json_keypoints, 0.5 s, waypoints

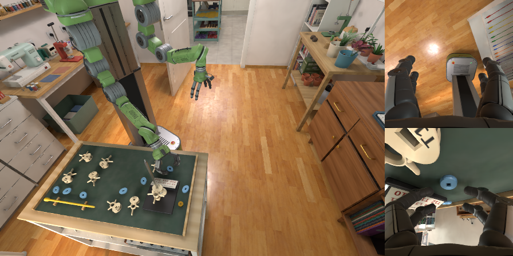R 615 -272 35, 64 -10 -77, 15 99 0, 54, tips 18 -34 135, 18 35 135, -18 35 135, -18 -35 135. L 469 196 221, 0 0 -100, 0 -100 0, 126, tips 18 74 147, 18 -74 147, -18 -74 147, -18 74 147. Base. Camera 1051 -551 877, -47 51 -72, 77 63 -6
{"right": {"points": [538.4, -260.0, 127.1, 609.1, -308.2, 35.3, 620.2, -235.5, 35.1], "thumb": [18.4, -34.4, 134.8], "index": [18.4, 35.1, 134.8], "middle": [-18.4, 34.8, 134.7], "ring": [-18.4, -34.8, 134.6]}, "left": {"points": [469.3, 195.5, 340.6, 469.1, 122.6, 220.5, 469.2, 268.7, 220.7], "thumb": [18.4, 74.0, 146.6], "index": [18.4, -74.1, 146.5], "middle": [-18.4, -74.1, 146.5], "ring": [-18.4, 74.1, 146.5]}, "base": [0.0, 0.0, 0.000]}

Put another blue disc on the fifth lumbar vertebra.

{"right": {"points": [539.7, -260.1, 109.9, 612.6, -294.3, 18.0, 619.2, -248.3, 17.9], "thumb": [18.4, -23.0, 130.2], "index": [18.4, 17.9, 131.0], "middle": [-18.4, 17.3, 131.0], "ring": [-18.4, -17.2, 131.0]}, "left": {"points": [468.9, 195.6, 340.8, 468.8, 122.6, 220.8, 468.8, 268.7, 220.9]}}
